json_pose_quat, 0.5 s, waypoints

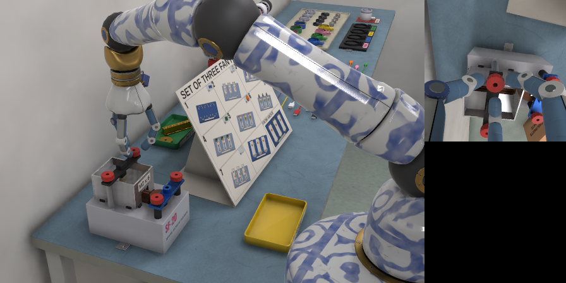R 649 -20 172, -1 -1 -100, -99 17 0, 32, tips 0 -24 147, 21 12 147, -21 12 146. Base. Camera -33 666 714, 50 -72 -49, -82 -57 0
{"arm": {"position": [0.649, -0.020, 0.172], "rotation": [0.006, 0.645, -0.764, 0.003], "gripper": 0.032, "thumb": [0.000, -0.024, 0.147], "index": [0.021, 0.012, 0.147], "middle": [-0.021, 0.012, 0.146]}, "base": [0.000, 0.000, 0.000]}

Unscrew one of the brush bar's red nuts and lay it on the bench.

{"arm": {"position": [0.649, -0.020, 0.161], "rotation": [0.006, 0.645, -0.764, 0.004], "gripper": 0.031, "thumb": [0.000, -0.021, 0.147], "index": [0.018, 0.011, 0.147], "middle": [-0.019, 0.011, 0.146]}}
